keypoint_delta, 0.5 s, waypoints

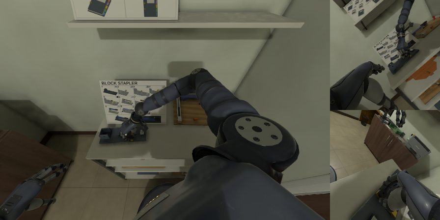R -210 623 317, 0 100 0, -91 0 -40, 20, tips 13 29 124, 24 65 125, 7 64 125, -10 40 63, -21 39 57. L -414 511 60, 7 91 42, -15 42 -89, 96, tips 15 12 123, 21 -106 124, 4 -106 125, -13 -107 122, -28 -104 102. Base. Head -41 49. Camera 1468, 0 76 65, 100 0 0

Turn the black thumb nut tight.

R500500498508500505493499495t502495499i500504500m500504500r500500503l500500502 L500500500 B500500500
